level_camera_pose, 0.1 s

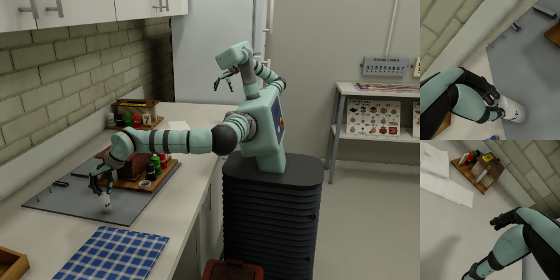R 74 448 1846, 0 100 0, -95 0 30, 81, tips 13 -10 103, 18 89 104, 3 90 105. L -350 551 918, 0 100 -1, 100 0 -1, 14, tips 13 -25 106, 21 -52 106, 5 -51 106. Base. Camera 640, 0 38 93, 100 1 0
R518612711500600500405500530081t500500500i500500500m500500500 L412638480500600499600500499014t500500500i500500500m500500500 B500500500

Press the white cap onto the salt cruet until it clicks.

L412637479500600500600500499035t500508499i500484500m500485500
